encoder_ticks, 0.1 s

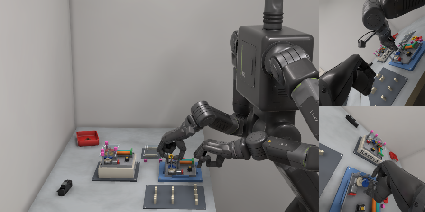R joints -3 3 -42 121 -41 -100 53, 314 -95 56, 1 -14 -99, 90 -42 7, 6, tips 17 32 106, 18 62 108, 6 44 74, -10 41 65, -21 39 59. L joints -21 54 -46 138 -49 -32 64, 249 101 107, 52 -25 -82, -64 53 -56, 0, tips 21 -44 80, 17 -48 125, 6 -44 74, -10 -40 66, -22 -39 59. Torso joints 358. Base. Camera 614 1689 762, -14 -95 -27, -99 14 0
2009,2087,1565,3420,1584,907,2646,6,17,32,106,18,62,108,6,44,74,-10,41,65,-21,39,59,1814,2660,1525,3623,1488,1688,2781,0,21,-44,80,17,-48,125,6,-44,74,-10,-40,66,-22,-39,59,358,0,0,2048

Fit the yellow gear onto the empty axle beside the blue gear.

1984,2158,1606,3505,1658,930,2603,7,17,31,106,17,62,108,6,44,74,-10,40,66,-21,39,59,1815,2659,1523,3624,1489,1686,2778,0,21,-44,80,17,-48,125,6,-44,74,-10,-40,66,-22,-39,59,358,0,0,2048
